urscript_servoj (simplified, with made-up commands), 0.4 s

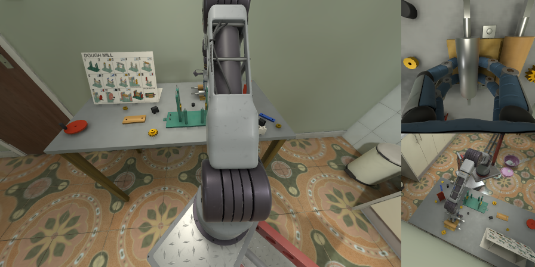R joints 50 46 77 0 57 -3, 742 -514 32, 0 0 -100, 68 -73 0, 31, tips 18 -23 146, 18 24 146, -18 24 146, -18 -23 146. Torso joints 308. Base. Head -51 47. Camera 292 127 480, 43 -53 -73, -78 -62 0
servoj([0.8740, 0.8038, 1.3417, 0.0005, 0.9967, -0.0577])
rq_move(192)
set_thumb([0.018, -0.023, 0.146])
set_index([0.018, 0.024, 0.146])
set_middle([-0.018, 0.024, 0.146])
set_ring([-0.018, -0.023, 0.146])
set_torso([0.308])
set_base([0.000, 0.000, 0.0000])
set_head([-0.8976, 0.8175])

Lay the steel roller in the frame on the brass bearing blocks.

servoj([0.8688, 0.7203, 1.3334, -0.0003, 1.0870, -0.0515])
rq_move(221)
set_thumb([0.018, 0.010, 0.129])
set_index([0.018, -0.021, 0.120])
set_middle([-0.018, -0.023, 0.119])
set_ring([-0.018, 0.023, 0.119])
set_base([0.000, 0.000, 0.0004])
set_head([-0.8947, 0.8174])
